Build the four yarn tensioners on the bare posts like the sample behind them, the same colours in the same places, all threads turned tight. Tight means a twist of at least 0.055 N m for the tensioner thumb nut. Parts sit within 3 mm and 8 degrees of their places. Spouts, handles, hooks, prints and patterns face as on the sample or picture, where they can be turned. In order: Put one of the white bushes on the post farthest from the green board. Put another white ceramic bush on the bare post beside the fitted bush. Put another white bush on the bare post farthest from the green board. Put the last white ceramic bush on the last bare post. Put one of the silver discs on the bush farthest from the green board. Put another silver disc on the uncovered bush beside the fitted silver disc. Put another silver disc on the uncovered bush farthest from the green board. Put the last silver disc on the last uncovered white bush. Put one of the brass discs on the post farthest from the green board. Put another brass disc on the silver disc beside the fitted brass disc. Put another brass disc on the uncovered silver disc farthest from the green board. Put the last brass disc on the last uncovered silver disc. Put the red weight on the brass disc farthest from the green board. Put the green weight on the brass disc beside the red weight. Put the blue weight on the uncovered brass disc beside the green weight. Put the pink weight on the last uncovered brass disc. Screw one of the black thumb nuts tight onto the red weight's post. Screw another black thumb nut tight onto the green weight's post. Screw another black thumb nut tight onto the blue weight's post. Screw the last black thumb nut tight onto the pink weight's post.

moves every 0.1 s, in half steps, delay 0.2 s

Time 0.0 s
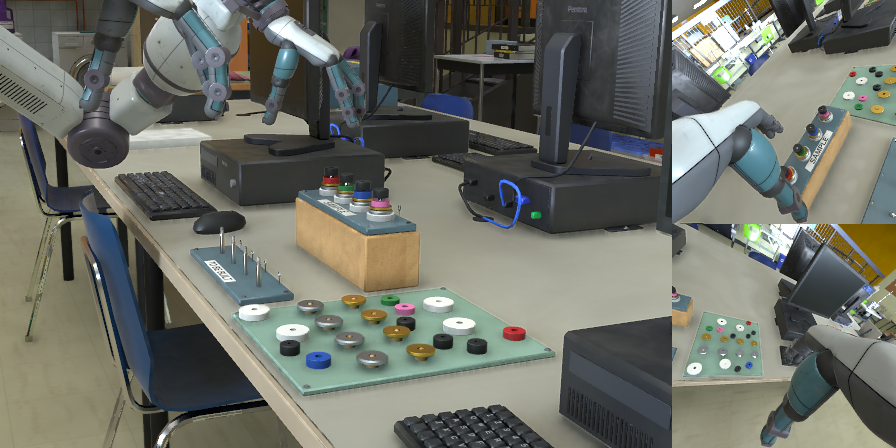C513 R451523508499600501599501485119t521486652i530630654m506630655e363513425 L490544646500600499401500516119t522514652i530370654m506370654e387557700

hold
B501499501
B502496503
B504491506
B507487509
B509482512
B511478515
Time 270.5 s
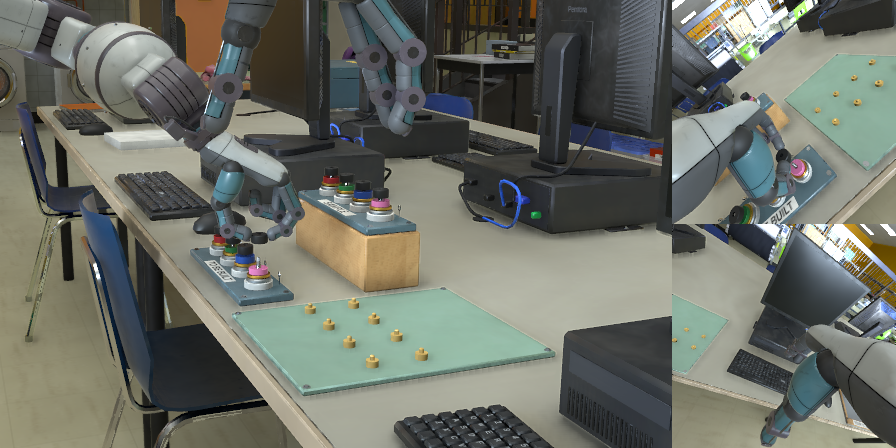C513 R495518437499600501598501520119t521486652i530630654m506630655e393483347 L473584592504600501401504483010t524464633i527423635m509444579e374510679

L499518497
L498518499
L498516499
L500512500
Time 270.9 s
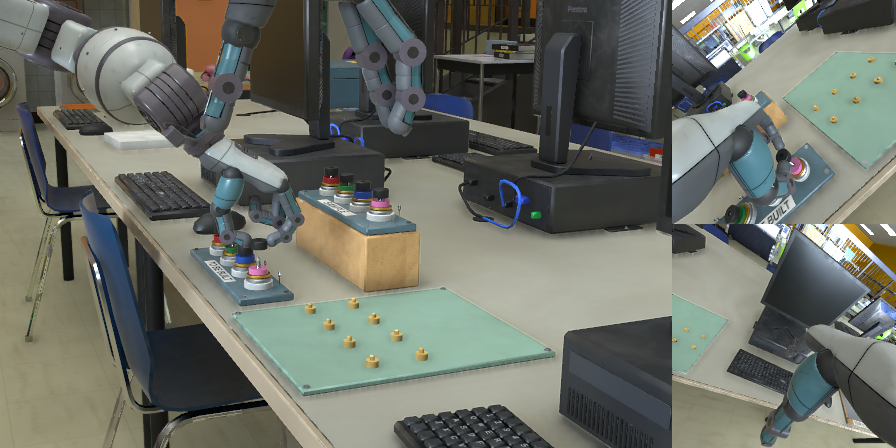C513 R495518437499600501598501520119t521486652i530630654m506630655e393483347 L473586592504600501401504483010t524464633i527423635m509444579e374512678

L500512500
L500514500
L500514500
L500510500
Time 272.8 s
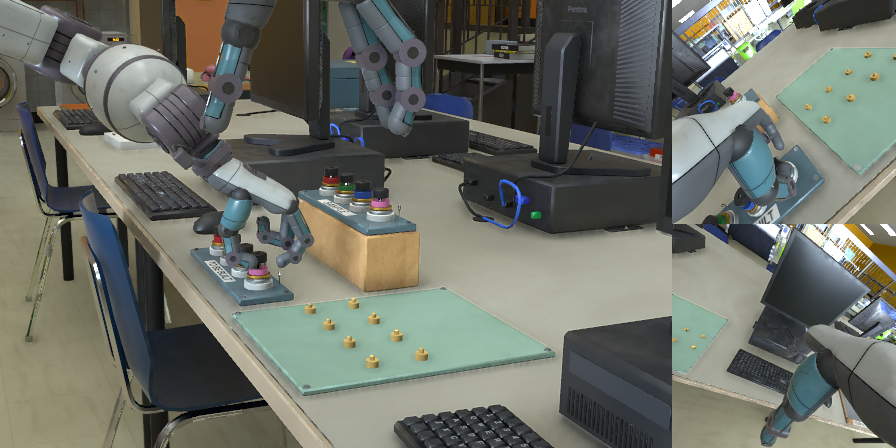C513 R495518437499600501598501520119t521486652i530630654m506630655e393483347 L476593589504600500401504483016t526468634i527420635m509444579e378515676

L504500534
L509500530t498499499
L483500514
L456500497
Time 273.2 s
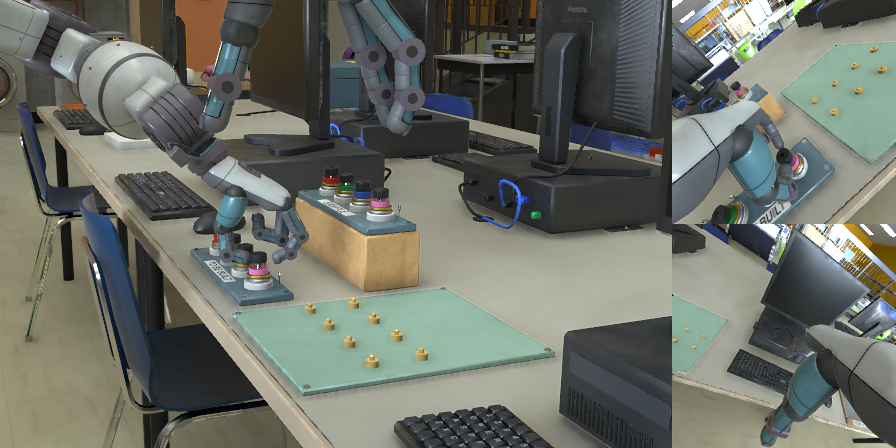C513 R495518437499600501598501520119t521486652i530630654m506630655e393483347 L474593595504600500401504483017t524469633i527419635m509444579e373513678

L466498486t500499500i499498500m500501504
L500498479t500498501m500501508
L515500472e534506489
L512500466m500500505
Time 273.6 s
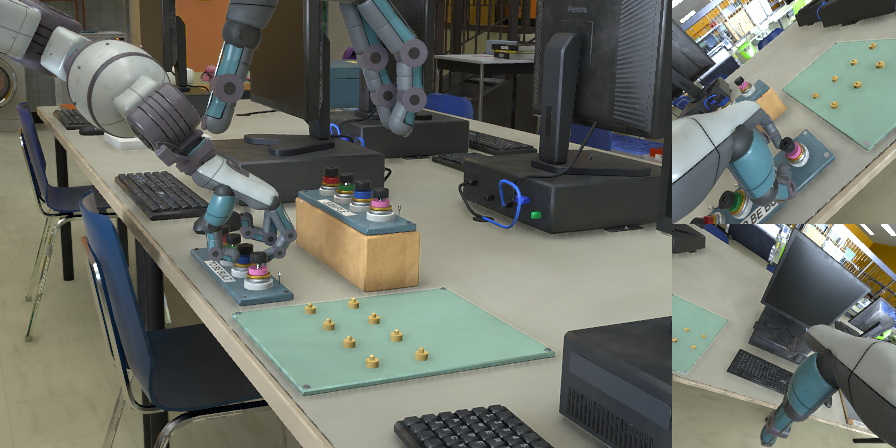C513 R495518437499600501598501520119t521486652i530630654m506630655e393483347 L469593595504600500401504483017t524469632i526417636m509445580e369513679

L498500467t501499500
L491500470
L519500490i500502499
L547500505
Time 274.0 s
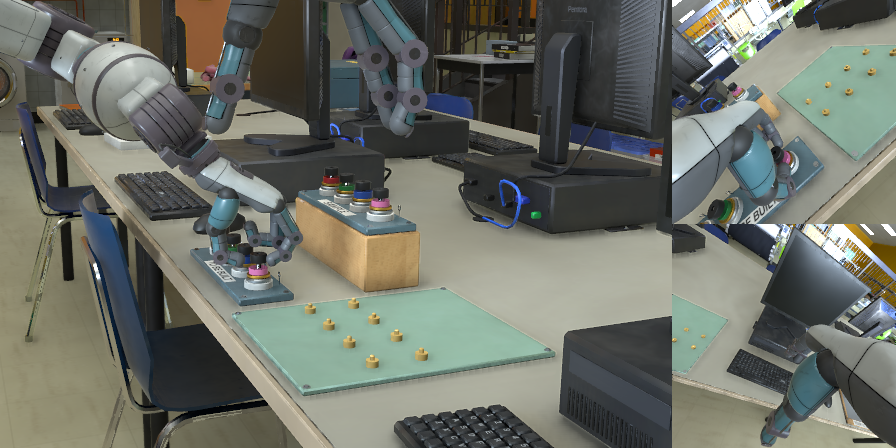C513 R495518437499600501598501520119t521486652i530630654m506630655e393483347 L471593589503600500401503483016t524467633i525416635m509445588e375515677

L534500516i500501500m500500502
L500500521i500499500m500500503
L485500528t498499500e474482515
L489500537i500499500
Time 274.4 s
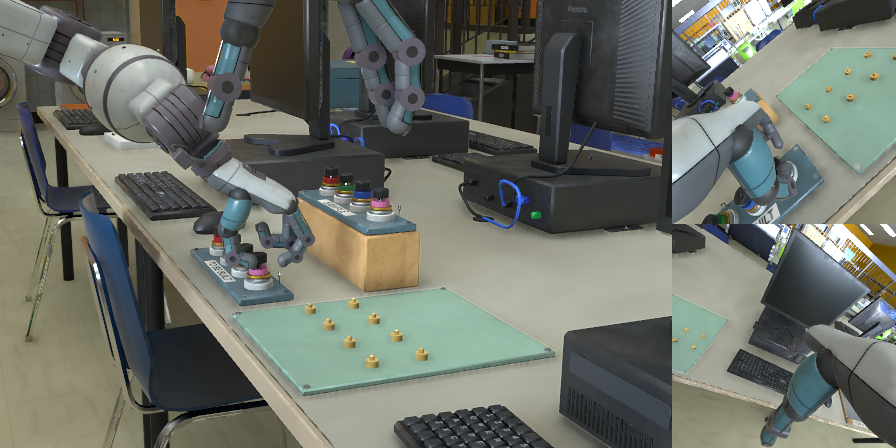C513 R495518437499600501598501520119t521486652i530630654m506630655e393483347 L476593589503600500401503483016t526468633i526418635m509445589e377516676

L504500539
L511502534t497498499
L484502512
L453500495t500498499
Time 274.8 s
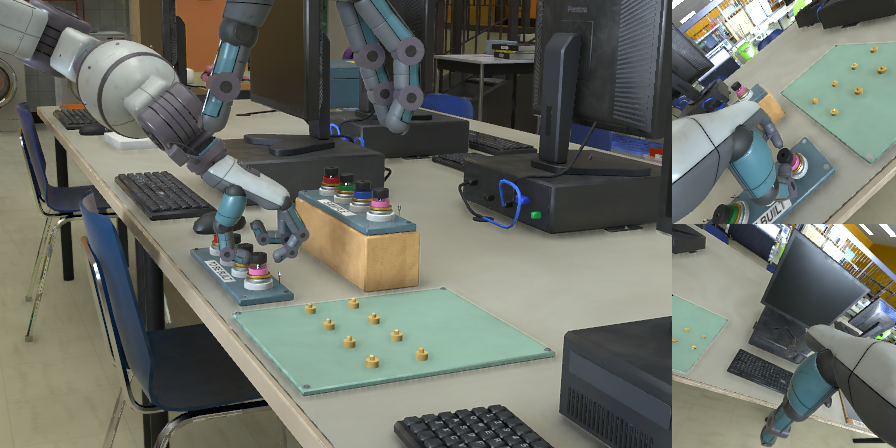C513 R495518437499600501598501520119t521486652i530630654m506630655e393483347 L474593595504600500401504483017t524468634i526417635m509445591e373514678

L465498485m500500501
L500498479t501500500
L517500473m500500501
L512502466e534508489
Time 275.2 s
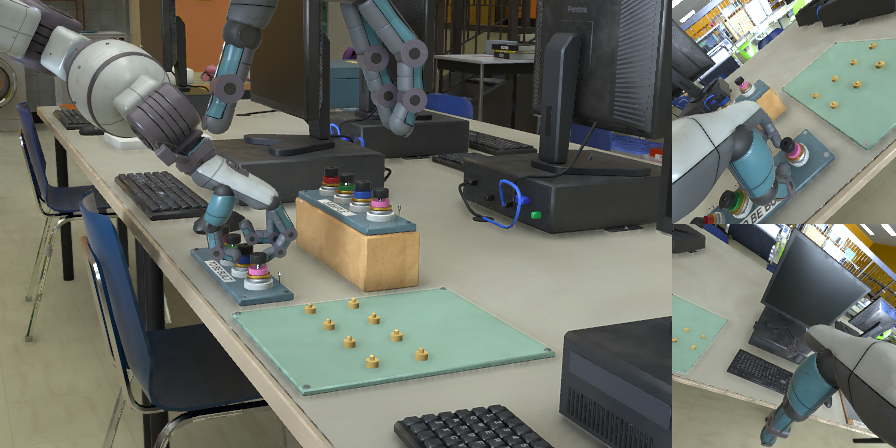C513 R495518437499600501598501520119t521486652i530630654m506630655e393483347 L469593595504600500401504483015t523466633i525415635m509445591e370514679

L498500467i500502500
L493498471i500502500
L517500489
L547502505
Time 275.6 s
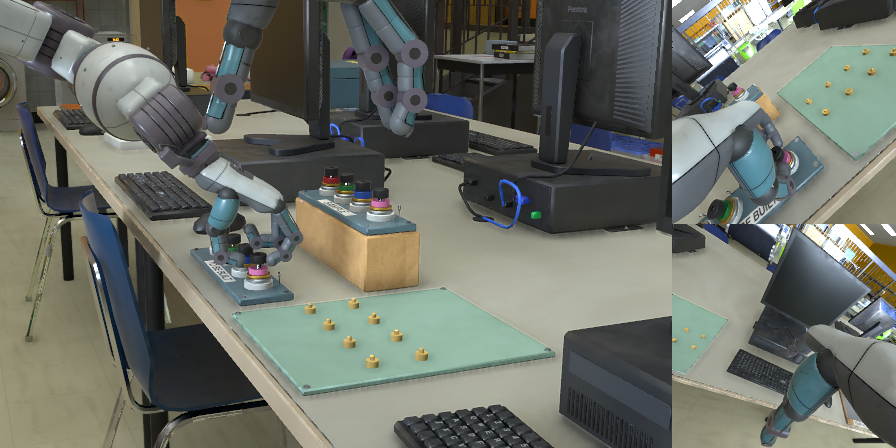C513 R495518437499600501598501520119t521486652i530630654m506630655e393483347 L471593588503600500401503483015t524466633i525416635m509445592e376516677

L534502516m500500501
L500500521
L484500530
L489500537
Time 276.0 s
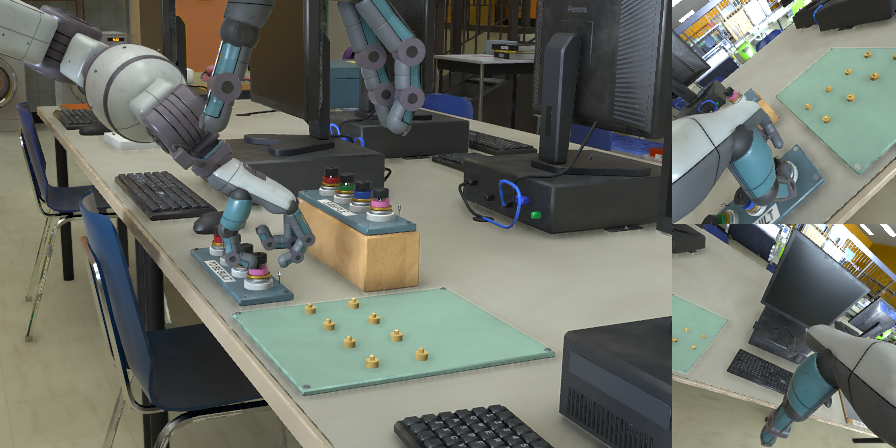C513 R495518437499600501598501520119t521486652i530630654m506630655e393483347 L476593589503600500401503483016t526468634i526417635m509446592e378516676

L504500539e478484511
L511502531t498498499e485482510
L484502512t499498499
L453500495t500498499
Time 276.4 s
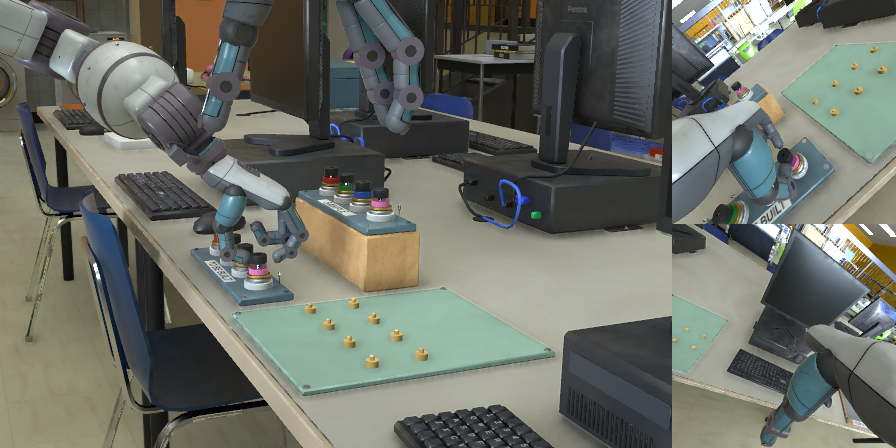C513 R495518437499600501598501520119t521486652i530630654m506630655e393483347 L474593596504600500401504483016t524468634i526417635m509446593e373513678

L465498485t500499500
L500498479t501500500
L517500473i500501499
L514502466
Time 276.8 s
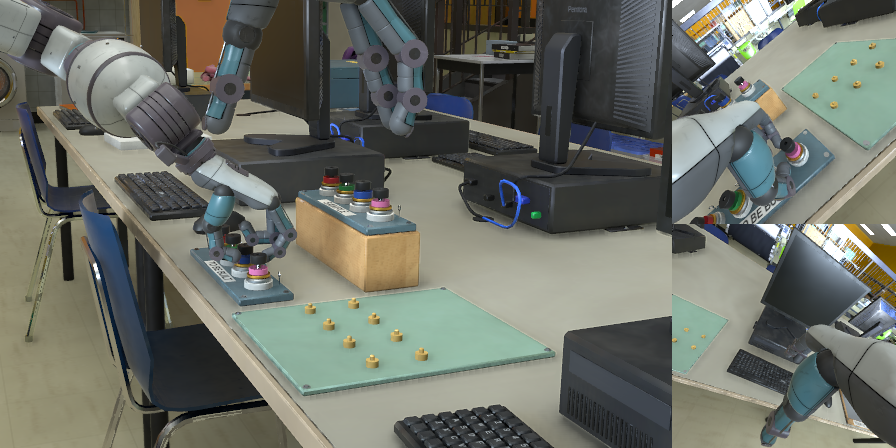C513 R495518437499600501598501520119t521486652i530630654m506630655e393483347 L469593595504600500402504483015t523466633i525416636m509445593e370514679

L498500467
L491498470e520504493
L518498487
L547500505
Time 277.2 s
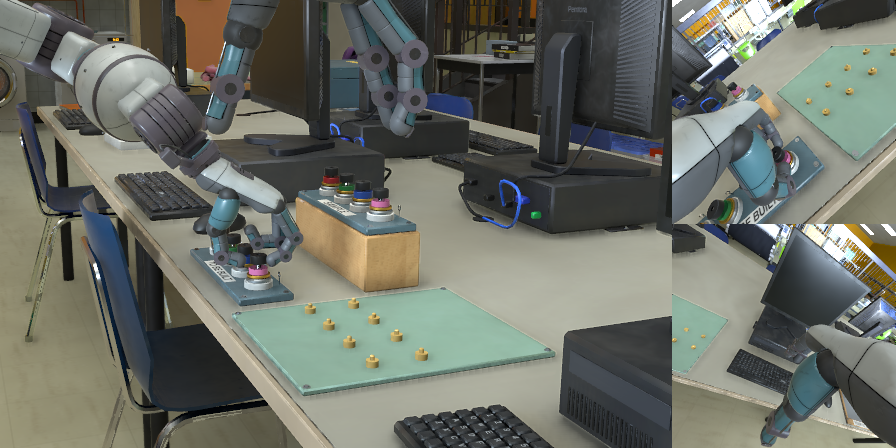C513 R495518437499600501598501520119t521486652i530630654m506630655e393483347 L470593588503600500401503483015t524466633i525416635m509445593e376516677

L533502515
L500500521
L485500528
L489500537t497499500
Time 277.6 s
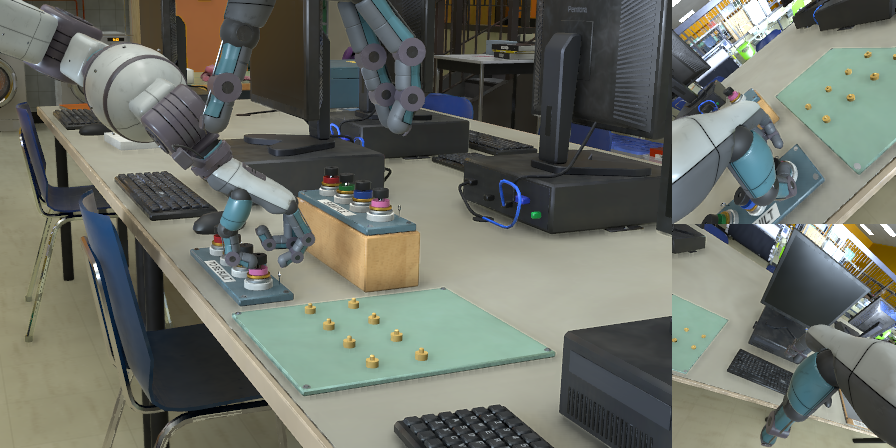C513 R495518437499600501598501520119t521486652i530630654m506630655e393483347 L476593588503600500401503483016t525467633i526417635m509445593e379516676

L504500539
L516502534t497498499
L515502519
L506500506t500498499
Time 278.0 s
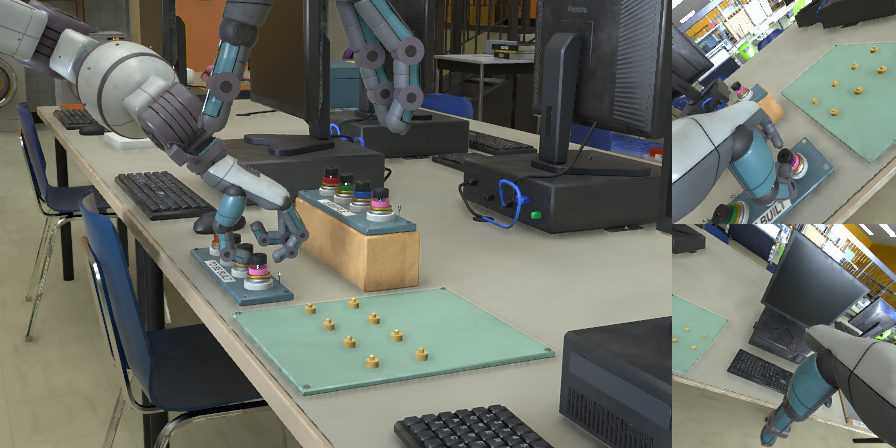C513 R495518437499600501598501520119t521486652i530630654m506630655e393483347 L474593595504600500401504483017t524468634i526417635m509445593e373514678

hold
hold
L469498494t502498500e485490508
L445496488
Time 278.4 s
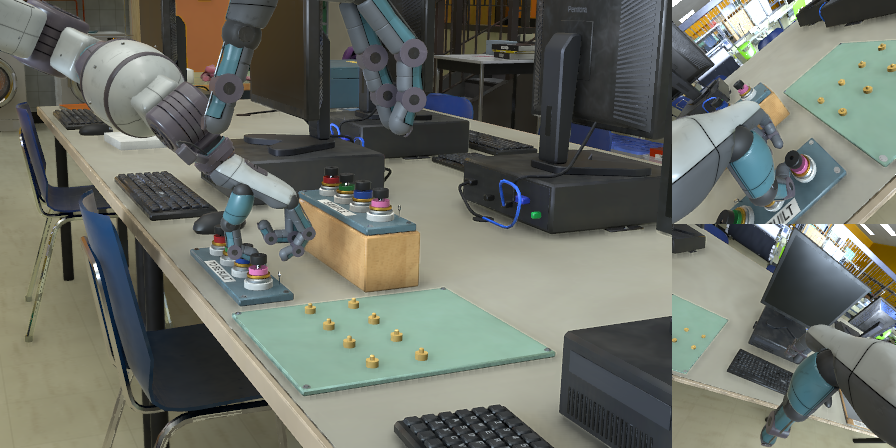C513 R495518437499600501598501520119t521486652i530630654m506630655e393483347 L476593597503600500401503484015t522467633i526417635m509445593e372514678

L463496484t501500500
L500498479
L515500472t500501500
L512500466
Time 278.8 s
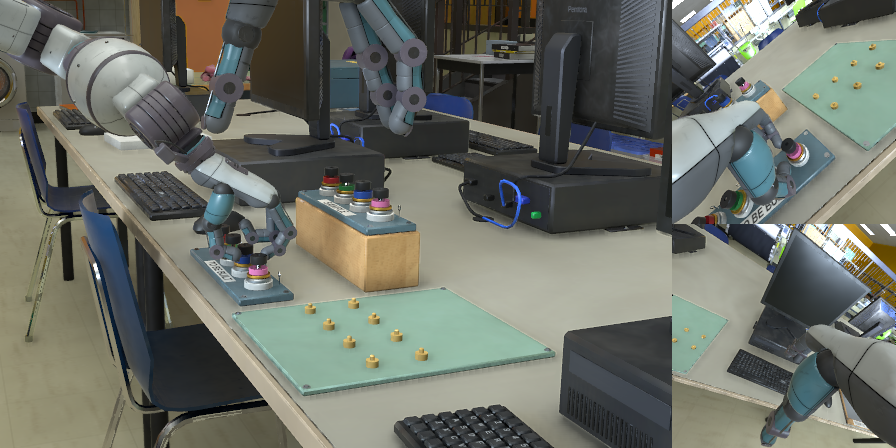C513 R495518437499600501598501520119t521486652i530630654m506630655e393483347 L469592595504600500402504483015t524466633i525416635m509445593e370513679

L499500465
L491498470
L518500487i500502500e524502493
L547500505
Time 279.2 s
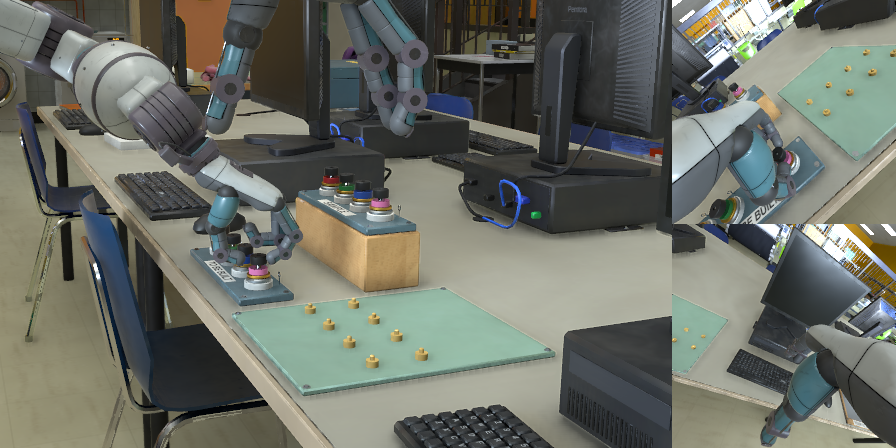C513 R495518437499600501598501520119t521486652i530630654m506630655e393483347 L471592589503600500401503483015t524466633i525416635m509445593e375515677

L534500516
L498500520
L484500530
L489500537i500499500
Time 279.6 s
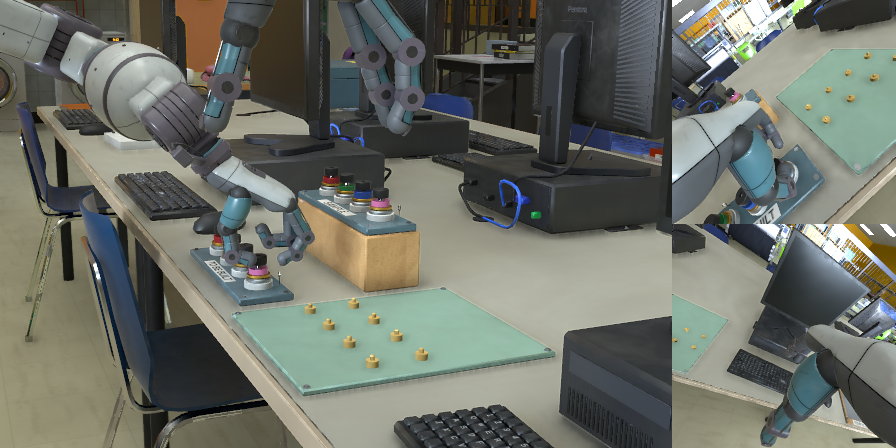C513 R495518437499600501598501520119t521486652i530630654m506630655e393483347 L476592589503600500401503483016t526468633i526417635m509445593e378515676

L505500537t497498499
L511502531
L483502514
L453500495e472490510
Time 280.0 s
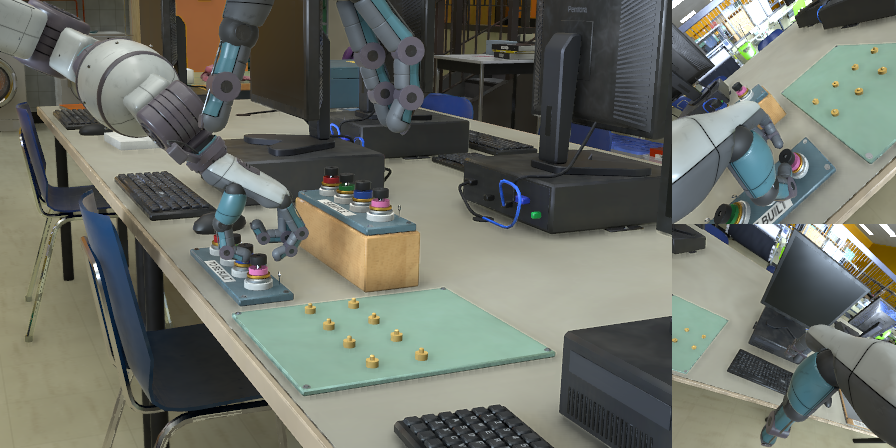C513 R495518437499600501598501520119t521486652i530630654m506630655e393483347 L474592595504600500401504483017t523468634i526417635m509445593e372513678

L466498484t501500500
L500498479
L517502473
L511502467i500503499
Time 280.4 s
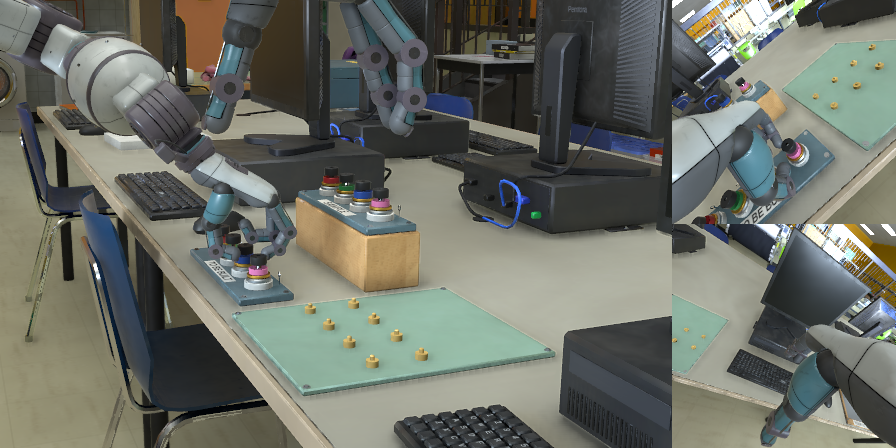C513 R495518437499600501598501520119t521486652i530630654m506630655e393483347 L469592595504600500401504483016t523467633i525415636m509445593e370513679

L498500467
L491498470
L518500487i500503499
L547500505e527500492
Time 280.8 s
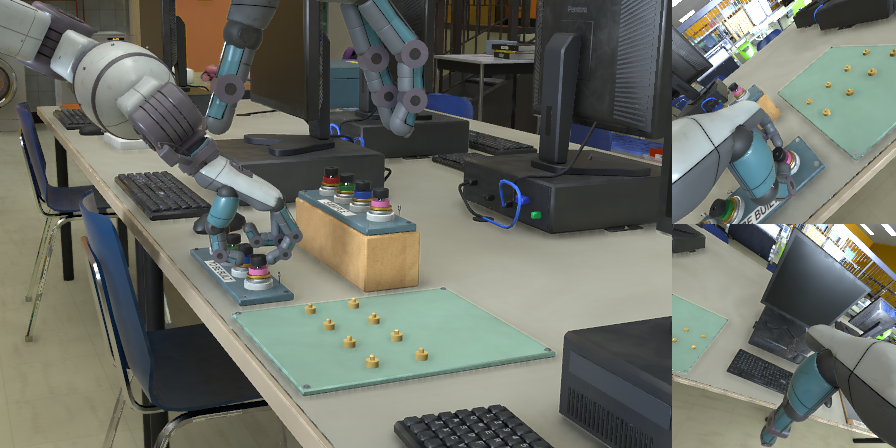C513 R495518437499600501598501520119t521486652i530630654m506630655e393483347 L470592588503600500401503483016t524467633i525415636m509445593e375516677

L534500516i500501500e512492500
L500500521i500499500e484488509
L484500530e470488513
L489500537t497499500
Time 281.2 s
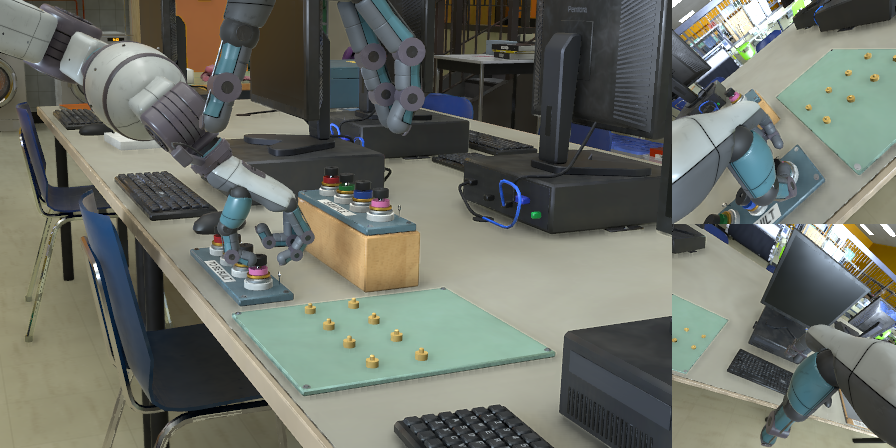C513 R495518437499600501598501520119t521486652i530630654m506630655e393484347 L476592588503600500401503484016t525468633i526418635m509445593e379516676

L504502539
L510502533t496498499
L484500516
L457500499t497497498
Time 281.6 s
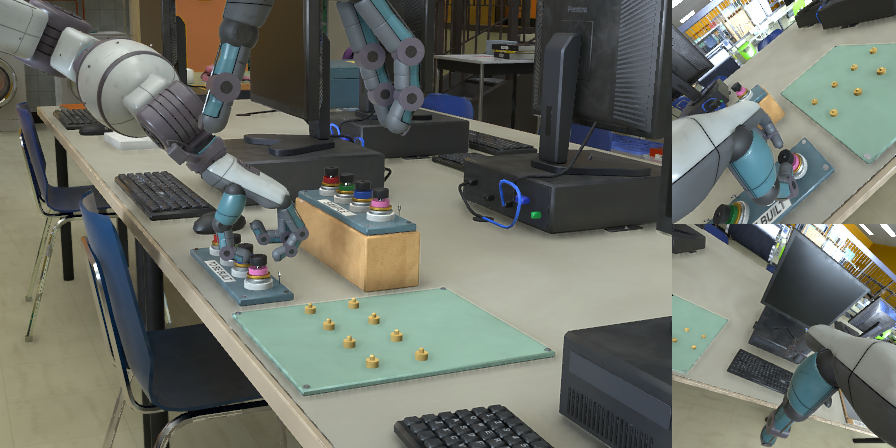C513 R495518437499600501598501520119t521486652i530630654m506630655e393484347 L474592594504600500401504483017t526468634i526417635m509445593e373514678

L466500486t500499500
L500500479t501500500
L517500473i500501500e534506489
L512500466t501501500
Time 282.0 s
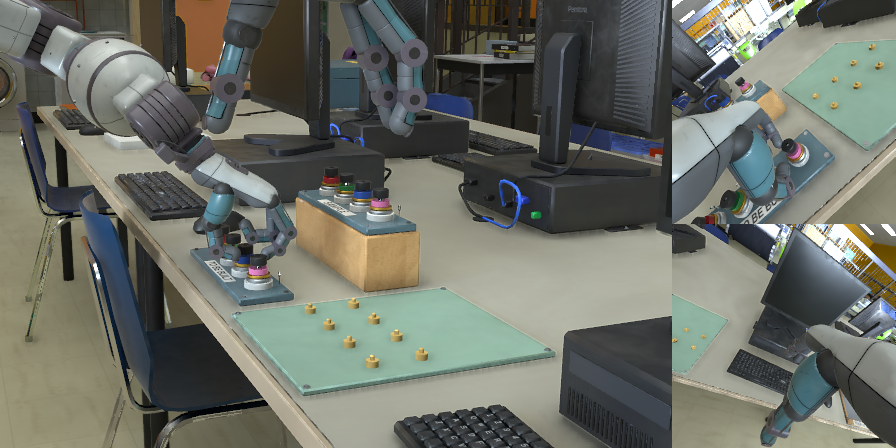C513 R495518437499600501598501520119t521486652i530630654m506630655e393484347 L469592595504600500402504483015t523466633i525416635m509445593e370514679

L497500464
L488500468i500502500
L500498491
L517500511i500503499
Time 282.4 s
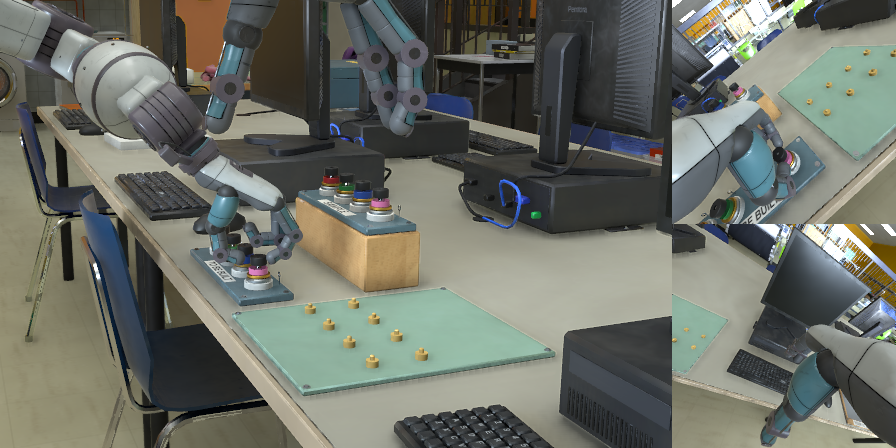C513 R495518437499600501598501520119t521486652i530630654m506630655e393483347 L471592589503600500401503483016t524467633i525415636m509445593e375515677

L518500521i500502499
L509500521
L500500516i500499500
hold
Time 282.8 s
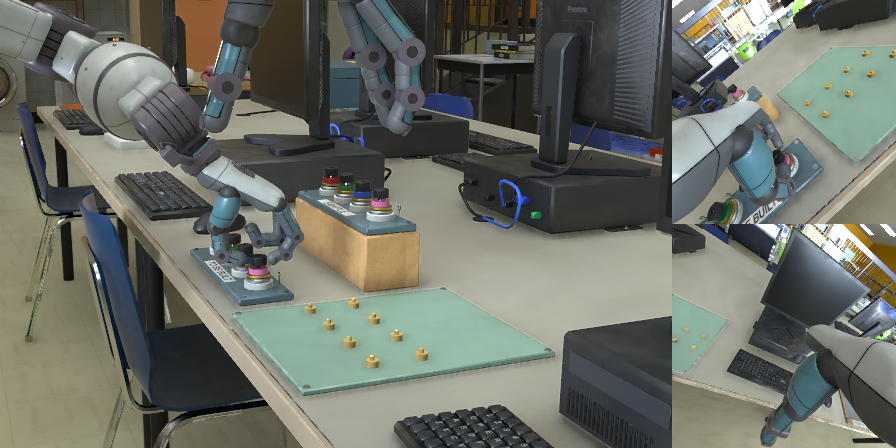C513 R495518437499600501598501520119t521486652i530630654m506630655e393483347 L472592590503600500401503483015t524467633i526418635m509445593e375515677

L499500502
hold
hold
Lt500497500i500503500
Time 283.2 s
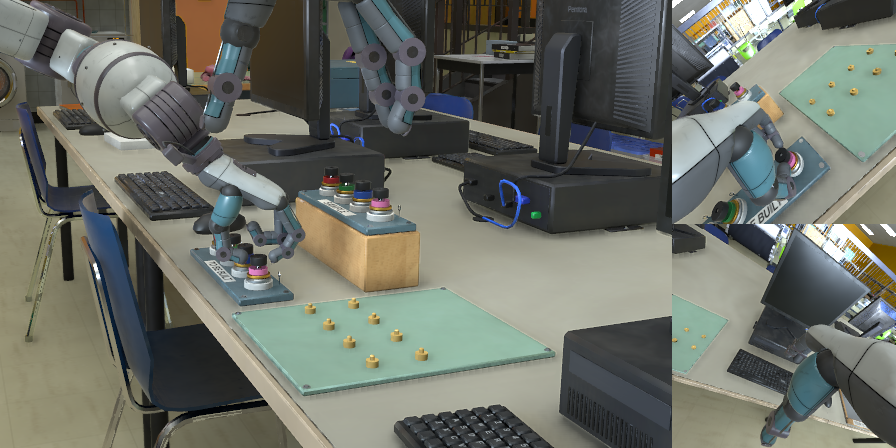C513 R495518437499600501598501520119t521486652i530630654m506630655e393483347 L472592592503600500401503483015t524467633i526417635m509445593e374515678

Lt500495500i500505500
hold
Li500505500
Lt500501499i500501499
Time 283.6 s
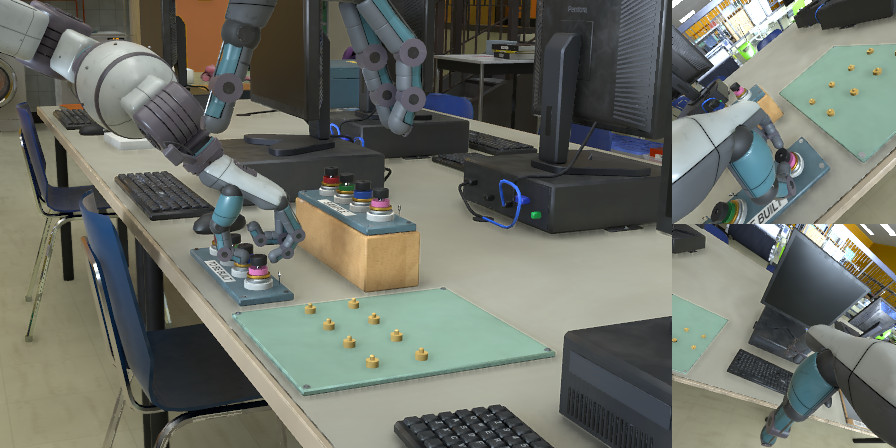C513 R495518437499600501598501520119t521486652i530630654m506630655e393483347 L472592592503600500401503483012t524465633i526419635m509445593e374515678

Lt501498498i501504498m500500497
Lt501494497i501507496m500501496
Lt501492497i501508496
L500498500500506500500t501491498i502509497m500500496
L502498501500516500500m500500496
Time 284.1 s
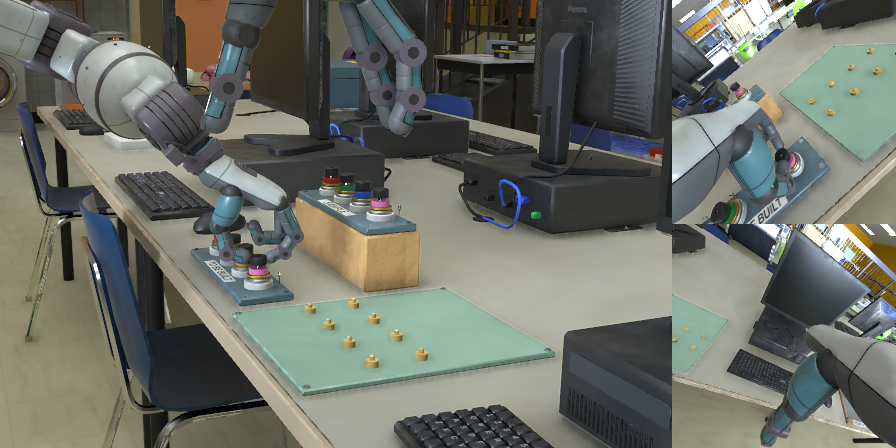C513 R495518437499600501598501520119t521486652i530630654m506630655e393483347 L472593592503600500401503483008t524463632i526422634m509446589e374515678

L502498501500528500500m500500496
L502500501500534500500m500500496e483476511
L502500501500538500500t500492496i501509496m500500496
L502500501500540500500
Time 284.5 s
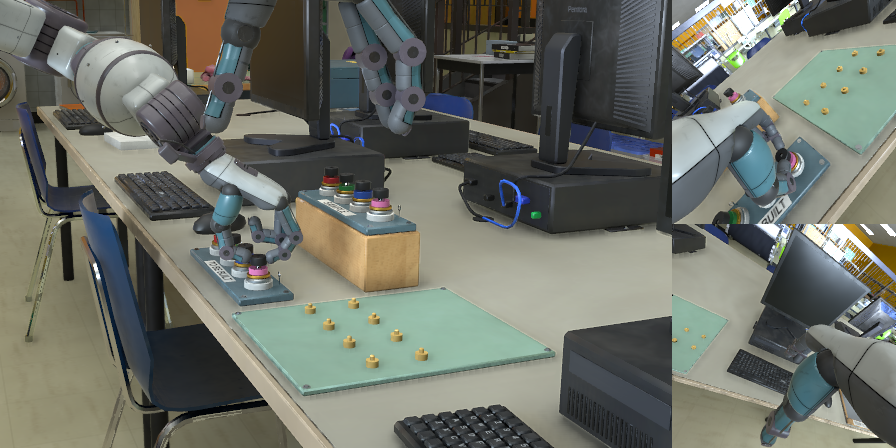C513 R495518437499600501598501520119t521486652i530630654m506630655e393483347 L472592592503600500400503497008t526463633i527423635m509446585e372513679

L503500499498538499500m500500496
L502500501497534501500
L502500501497524501500
L501500498500512500500t496492497m500498499
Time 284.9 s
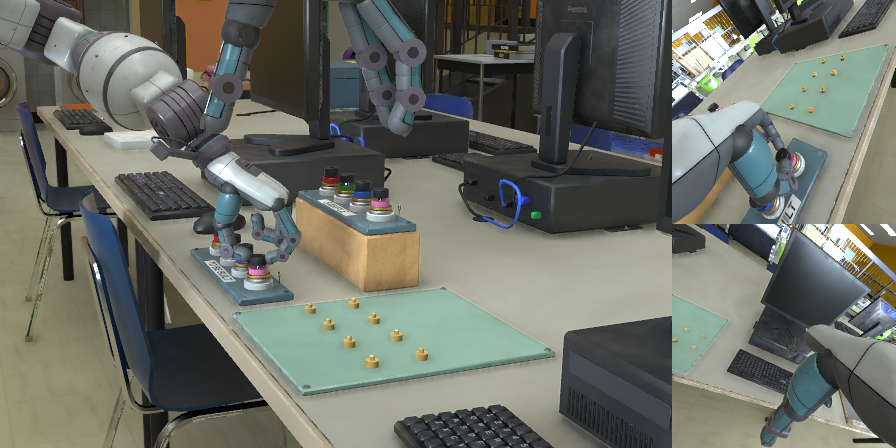C513 R495518437499600501598501520119t521486652i530630654m506630655e393483347 L473592592504600499404504527008t528463633i526423635m509446580e368508681

L501500498500504500500
hold
hold
L500500500t498496499i501505498
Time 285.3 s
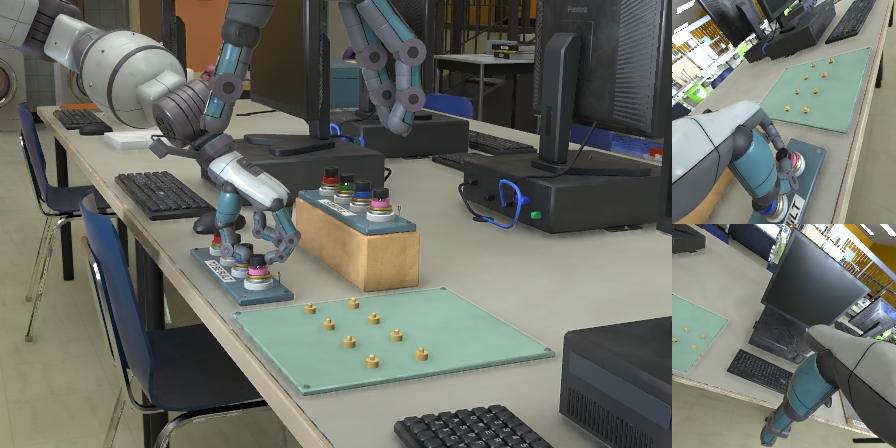C513 R495518437499600501598501520119t521486652i530630654m506630655e393483347 L473592592504600499405504531009t528463633i526423635m509444579e368507681

L500498500t500500499i500501500
Lt500501500i500499500
L500496500
L500486500t499501500i500499500
L500474500t499501500
L500456500t499505500i499495499m500501501e497476505
L496438503t498508501i499491500m500501506e492468507
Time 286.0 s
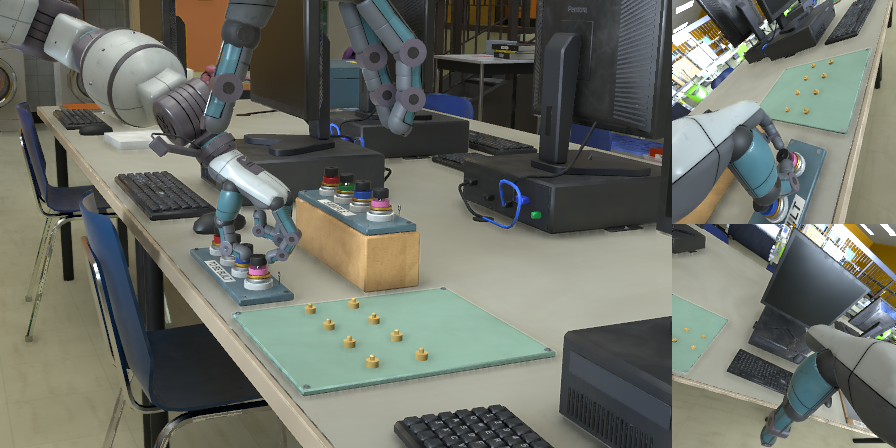C513 R495518437499600501598501520119t521486652i530630654m506630655e393483347 L473591592504600499405504532012t529464633i526421636m509444579e368507681

L489416512t497510500i498488499m500500507e473460512
L477404526t495511506i498489504m500500507e453456515
L462404541t494511512i498492508m500500507e432456515
L453414549t495506509i498495507m500501506e416458516
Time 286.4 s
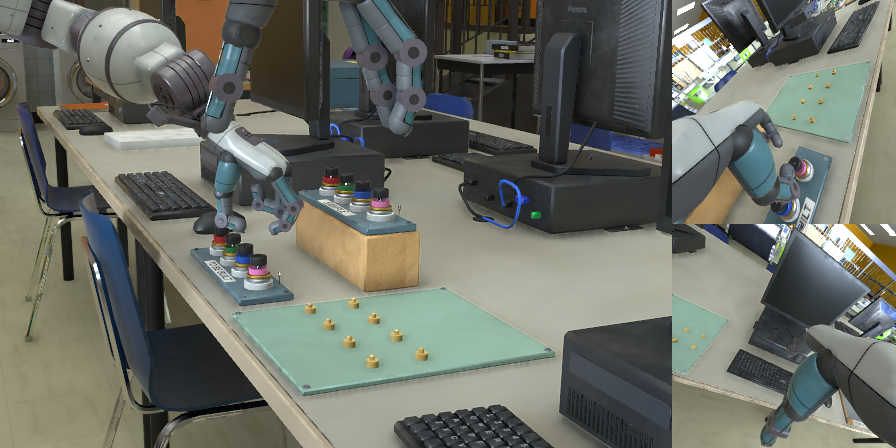C513 R495518437499600501598501520119t521486652i530630654m506630655e393483347 L471576594504600499405504532026t526474633i525411635m509445585e362498684

L452430551t499503504i499496505m500501505
L459442546
L470458534
L480472523
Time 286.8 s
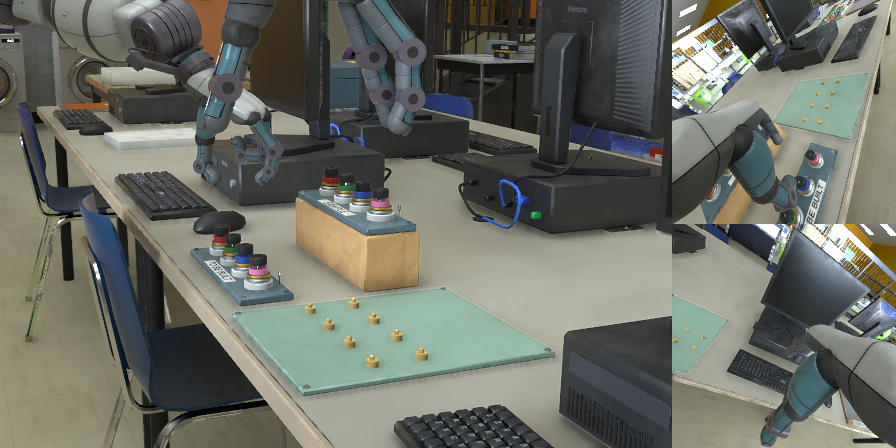C513 R495518437499600501598501520119t521486652i530630654m506630655e393483347 L463560602504600499405504532037t521482643i523404643m509446591e349492686

L492486511
hold
hold
hold
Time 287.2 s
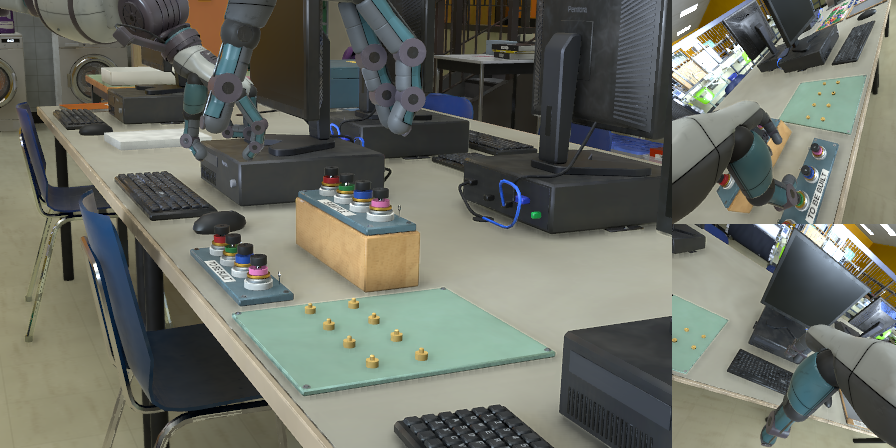C513 R495518437499600501598501520119t521486652i530630654m506630655e393483347 L458554608504600499405504532038t523482643i523402644m509446592e340489686

hold
hold
hold
hold
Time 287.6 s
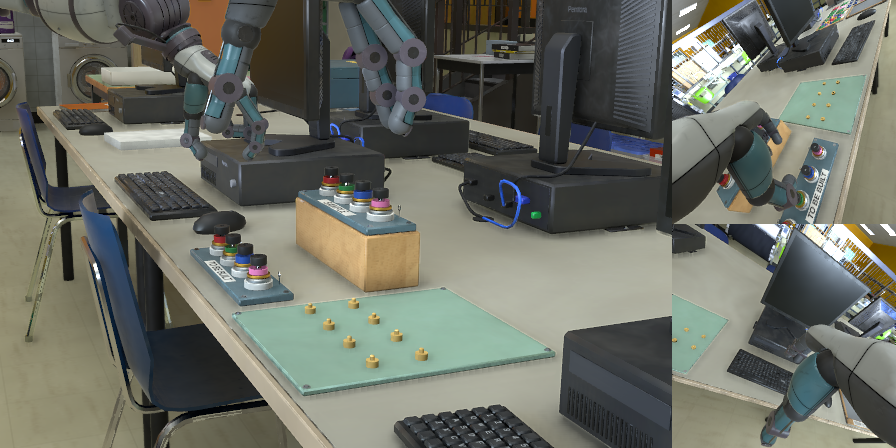C513 R495518437499600501598501520119t521486652i530630654m506630655e393483347 L459554608504600499405504532038t523482643i523402644m509446593e340489686

hold
hold
hold
hold
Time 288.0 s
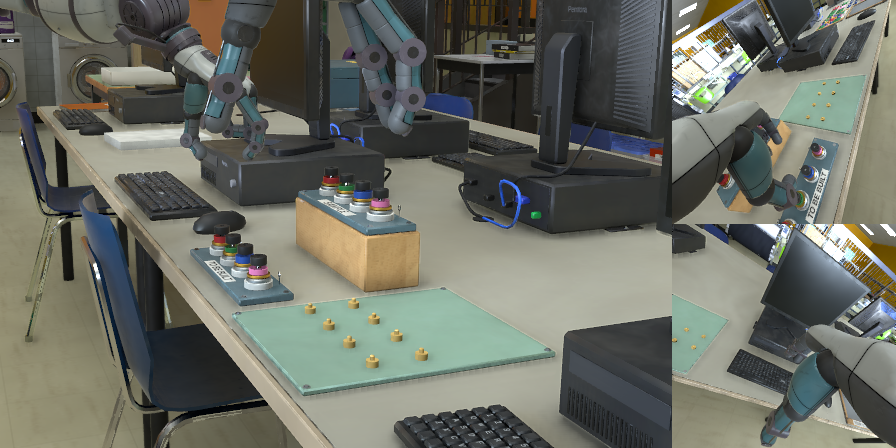C513 R495518437499600501598501520119t521486652i530630654m506630655e393483347 L459554608504600499405504532038t523482643i523402644m509446593e340489686

hold
hold
hold
hold
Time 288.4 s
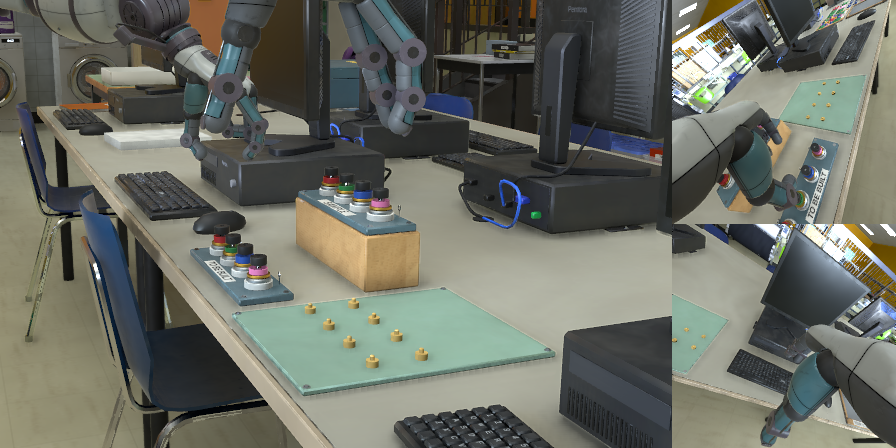C513 R495518437499600501598501520119t521486652i530630654m506630655e393483347 L459554608504600499405504532038t523482643i523402644m509446593e340489686

done
